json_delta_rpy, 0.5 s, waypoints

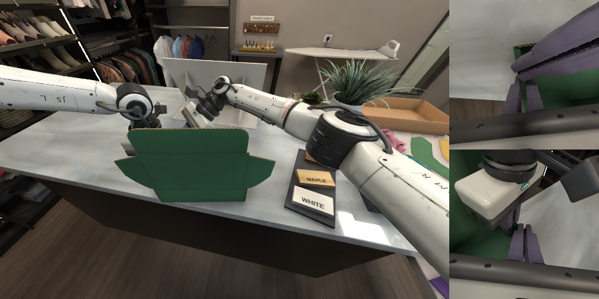R 487 175 85, -36 69 -63, 88 48 3, 4. L 443 184 26, 1 0 -100, 1 -100 0, 9. Base. Head 0 45. Camera 148 -2 435, 71 0 -70, 0 -100 0

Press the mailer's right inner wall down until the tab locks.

{"right": {"position": {"x": 1.0, "y": -0.7, "z": -37.6}, "rotation": {"roll": -3.4, "pitch": -0.1, "yaw": -0.2}, "grip": 0.06}, "left": {"position": {"x": 0.1, "y": -0.4, "z": -1.6}, "rotation": {"roll": 0.0, "pitch": 0.5, "yaw": -0.4}, "grip": 0.06}, "base": {"forward": 0.0, "left": 0.1, "turn_left": 0.0}}
